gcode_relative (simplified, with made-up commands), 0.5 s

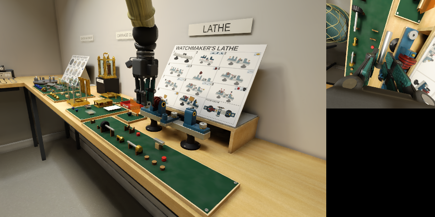R 772 -26 136, 0 0 -100, 100 -8 0, 21. Base. Camera 312 -524 305, 72 63 -29, 67 -74 3

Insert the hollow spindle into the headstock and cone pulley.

G91 G1 X50.1 Y-85.4 Z22.3 A0.0 B0.0 C0.0 S0.0
